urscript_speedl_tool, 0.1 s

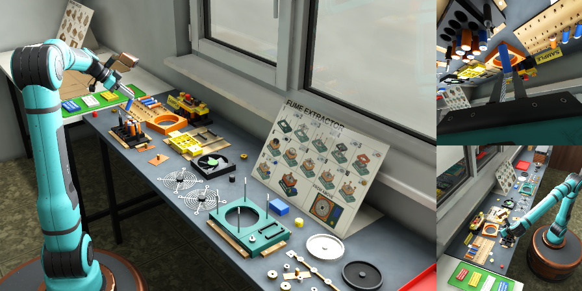R -377 746 1744, 69 71 12, -18 2 98, 17. Base. Camera 894, -1 49 87, 100 2 0

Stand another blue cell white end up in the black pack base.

speedl(in_tool([0.056, -0.115, -0.060, 0.34, -0.93, 0.19]), a=5)
rq_move(255)
set_base([0.000, 0.000, 0.00])
